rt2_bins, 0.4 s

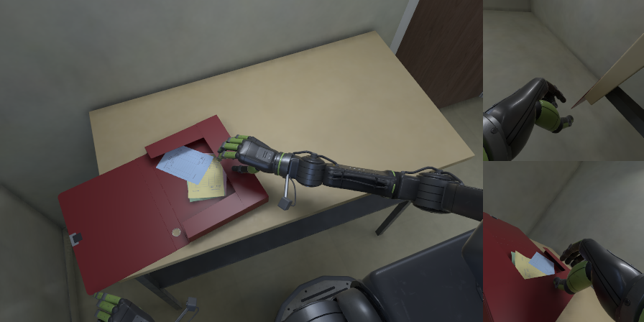R 520 203 66, 48 53 -70, 47 52 71, 38, tips 15 21 125, 21 74 125, 4 74 125, -12 75 122, -28 77 109. L 309 599 7, 65 68 -34, -31 -17 -94, 19, tips 15 -23 124, 15 -70 125, 6 -43 75, -10 -40 66, -22 -39 59. Base. Camera 48 313 904, 48 -15 -86, -35 -94 -4

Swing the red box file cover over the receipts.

0 128 128 128 128 128 128 138 128 126 127 128 128 128 128 128 128 128 128 128 128 128 128 142 132 128 128 128 128 226 128 124 128 128 132 128 128 128 128 128 128 128 128 128 128 128 128 128
